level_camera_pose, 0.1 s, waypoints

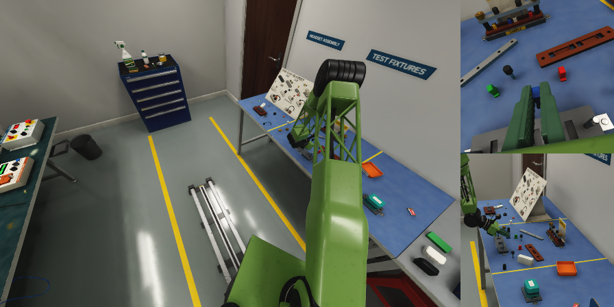R 596 823 788, 76 55 34, 41 0 -91, 10. Base. Camera 892, 0 76 65, 100 0 0
R649706447576555534541500409010 B500500500

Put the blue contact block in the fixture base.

R636711451574555538546500411000 B500500501
